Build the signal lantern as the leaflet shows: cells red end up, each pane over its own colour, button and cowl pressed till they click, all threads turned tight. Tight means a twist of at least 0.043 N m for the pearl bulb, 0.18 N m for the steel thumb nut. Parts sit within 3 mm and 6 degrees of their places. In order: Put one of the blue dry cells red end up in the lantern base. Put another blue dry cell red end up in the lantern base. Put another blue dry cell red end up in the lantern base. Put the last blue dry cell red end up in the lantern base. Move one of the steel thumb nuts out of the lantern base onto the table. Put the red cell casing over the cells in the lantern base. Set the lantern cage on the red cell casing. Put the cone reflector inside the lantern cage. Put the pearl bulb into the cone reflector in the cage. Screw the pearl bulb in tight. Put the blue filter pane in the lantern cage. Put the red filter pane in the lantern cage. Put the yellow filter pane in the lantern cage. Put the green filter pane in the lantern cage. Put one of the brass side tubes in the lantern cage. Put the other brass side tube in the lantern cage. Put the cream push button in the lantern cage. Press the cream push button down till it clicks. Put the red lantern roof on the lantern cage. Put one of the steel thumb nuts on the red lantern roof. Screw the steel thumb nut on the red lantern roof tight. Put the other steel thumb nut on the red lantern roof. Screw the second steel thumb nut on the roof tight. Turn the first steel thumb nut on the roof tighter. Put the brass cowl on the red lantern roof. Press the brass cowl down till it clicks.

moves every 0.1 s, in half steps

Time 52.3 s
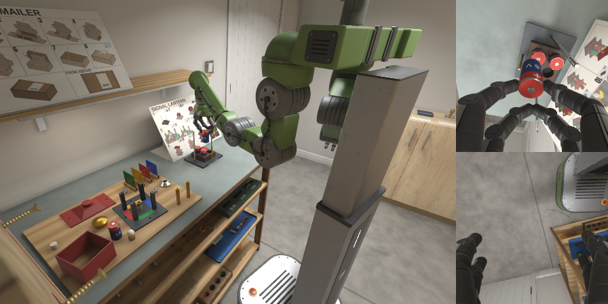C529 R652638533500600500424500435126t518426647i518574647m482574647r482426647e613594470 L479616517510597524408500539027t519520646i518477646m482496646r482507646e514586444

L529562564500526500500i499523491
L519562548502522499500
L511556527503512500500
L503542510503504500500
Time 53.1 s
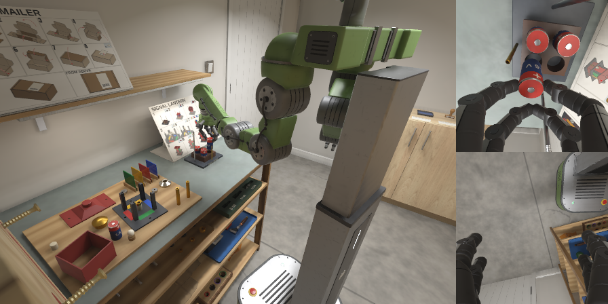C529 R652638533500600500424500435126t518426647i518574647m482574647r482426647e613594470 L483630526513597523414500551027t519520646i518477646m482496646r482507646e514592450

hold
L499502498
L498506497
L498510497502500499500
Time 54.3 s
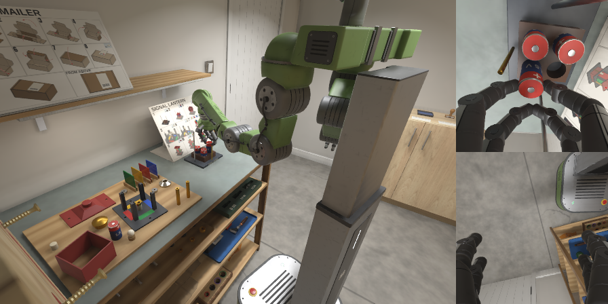C529 R652638533500600500424500435126t518426647i518574647m482574647r482426647e613594470 L482636526514596524414499551027t519520646i518477646m482496646r482507646e515595449

L500508497
L500508497
L502508499
L502508499
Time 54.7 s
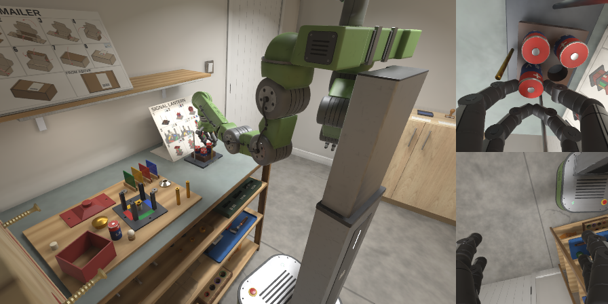C529 R652638533500600500424500435126t518426647i518574647m482574647r482426647e613594470 L482638526514596524414500551027t519520646i518477646m482496646r482507646e515596448

L499508498
L499508498
L500508497
L500508497
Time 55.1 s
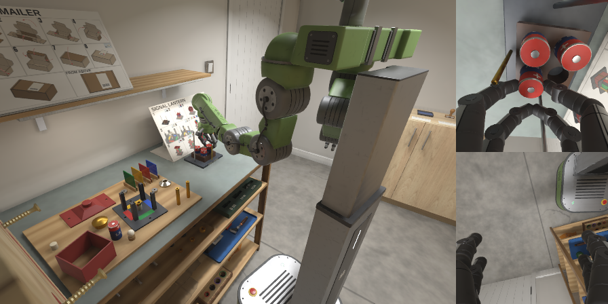C529 R652638533500600500424500435126t518426647i518574647m482574647r482426647e613594470 L482640526513596524414499551027t519520646i518477646m482496646r482507646e515597448

L500510497
hold
hold
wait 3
L499498496
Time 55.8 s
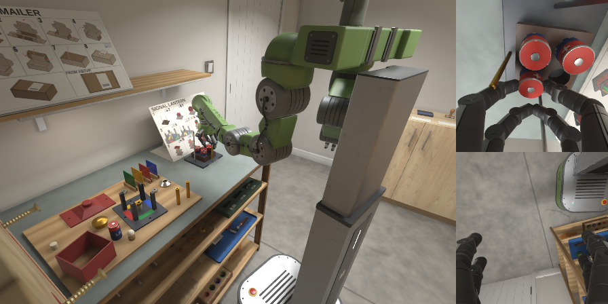C529 R652638533500600500424500435126t518426647i518574647m482574647r482426647e613594470 L482641526513596524414499551027t519520646i518477646m482496646r482507646e515598448

hold
hold
hold
Lt500492498i500512497m500512494r500489495
Lt501500500i500501500m500501500r500499500
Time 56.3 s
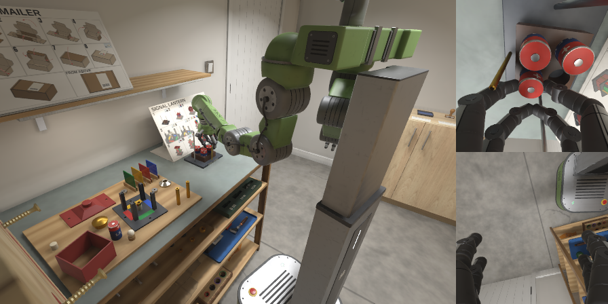C529 R652638533500600500424500435126t518426647i518574647m482574647r482426647e613594470 L482641526514596524414499551027t519520646i518477646m482496646r482507646e515598448

Lt500501500i500499500m500499500r500501500
L500500497t500501500i500498500m500498500r500501500
Lt500502499m500498499r500502499
Lt500502500i500498500m500498500
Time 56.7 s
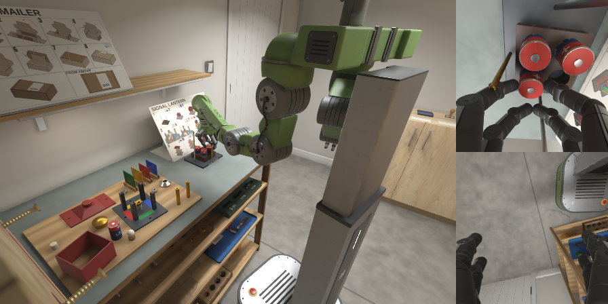C529 R652638533500600500424500435126t518426647i518574647m482574647r482426647e613594470 L482642526513596524414499551032t519522646i518475646m482494647r482509646e515598448

Lt500509500i500492500m500488500r500513500
Lt499507500m500483500r500517500
Lt499504500i500495500m500482500r500515501
Lt499499500i500499500
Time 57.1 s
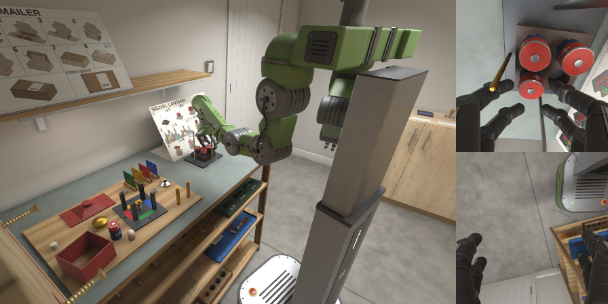C529 R652638533500600500424500435126t518426647i518574647m482574647r482426647e613594470 L482642526513596524414499551046t519530646i518468646m482480647r482523646e515598448

L500492497t500497500i500502500
L500482497i500504500
L495470496i500505500
L488460494498500501500
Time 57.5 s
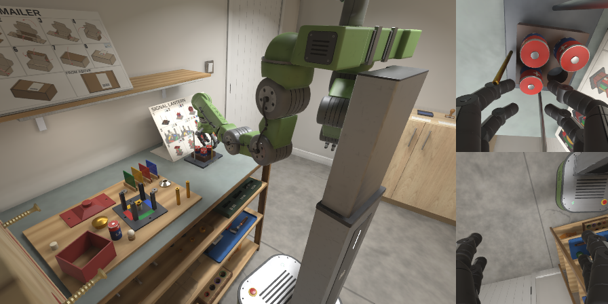C529 R652638533500600500424500435126t518426647i518574647m482574647r482426647e613594470 L482638526513596524414499551040t518527646i518471646m482474647r482526647e515596448

L474456482497498502500
L460460468495498504500
L448468446492498503500
L442476428492500503500
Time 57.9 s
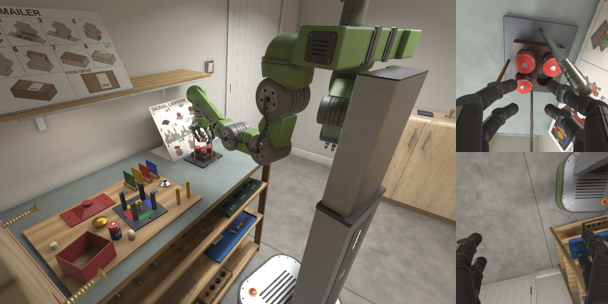C529 R652638533500600500424500435126t518426647i518574647m482574647r482426647e613594470 L474630520511597521413499550038t519527646i518473646m482473647r482526647e511592447

L440488412494502502500
L443494403495502504500
L447498399494502502500
L452500398494502502500
